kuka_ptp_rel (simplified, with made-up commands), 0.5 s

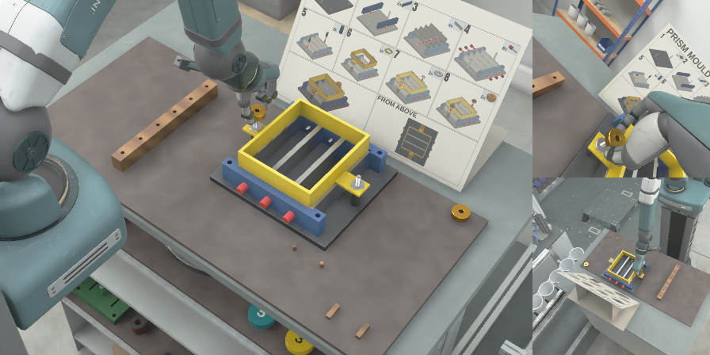R joints -3 49 121 -26 -1, 551 41 105, 0 -1 -100, 100 6 0, 14, tips 15 25 124, 16 65 125, 6 45 63. Torso joints 836. Base. Camera -243 -624 1079, 52 42 -74, 63 -78 0

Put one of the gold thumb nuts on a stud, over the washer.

PTP_REL {A1 -0.18, A2 0.18, A3 0.19, A4 -0.36, A5 -0.26}
GRIP(0.4)
